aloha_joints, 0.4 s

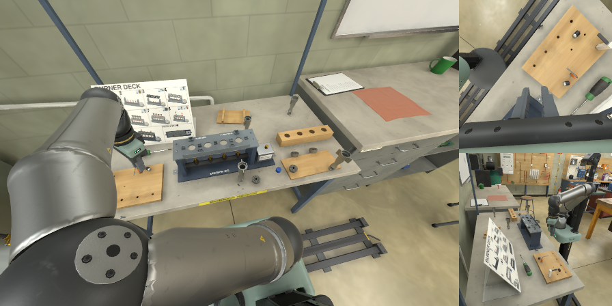R joints -103 40 -81 100 46 80 57, 344 374 195, -8 8 -99, 71 71 0, 19. Torso joints 432. Base. Camera 5 135 635, 59 -12 -80, -20 -98 0
[-1.802, 0.693, -1.417, 1.744, 0.802, 1.398, 1.001, 0.18, 0.432, 0.000, 0.000, 0.000]

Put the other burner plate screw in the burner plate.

[-1.743, 0.678, -1.235, 1.668, 0.756, 1.406, 0.624, 0.18, 0.432, 0.000, 0.000, 0.000]
